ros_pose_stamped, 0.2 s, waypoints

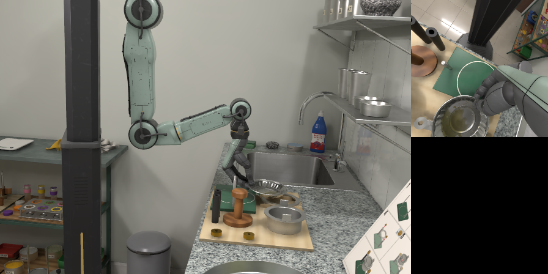R 445 -110 985, 56 -30 -77, -66 41 -63, 0, tips 20 49 148, 28 65 150, 4 64 150, -16 60 146. Base. Camera -47 -1482 1466, 23 95 -22, 97 -22 5
pose: {position: {x: 0.4454, y: -0.1101, z: 0.9847}, orientation: {x: -0.465, y: 0.819, z: -0.283, w: 0.181}}
gripper: {position: 0.0000}
thumb: {thumb_x: 0.0198, thumb_y: 0.0487, thumb_z: 0.1483}
index: {index_x: 0.0278, index_y: 0.0649, index_z: 0.1500}
middle: {middle_x: 0.0044, middle_y: 0.0642, middle_z: 0.1495}
ring: {ring_x: -0.0161, ring_y: 0.0595, ring_z: 0.1458}
base: {forward: 0.0000, left: 0.0000, turn_left: 0.000}

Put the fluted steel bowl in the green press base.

pose: {position: {x: 0.4087, y: -0.0912, z: 0.9815}, orientation: {x: -0.412, y: 0.848, z: -0.293, w: 0.159}}
thumb: {thumb_x: 0.0230, thumb_y: 0.0769, thumb_z: 0.1356}
index: {index_x: 0.0264, index_y: 0.0484, index_z: 0.1432}
middle: {middle_x: 0.0054, middle_y: 0.0561, middle_z: 0.1458}
ring: {ring_x: -0.0160, ring_y: 0.0591, ring_z: 0.1456}
base: {forward: -0.0003, left: 0.0000, turn_left: 0.001}
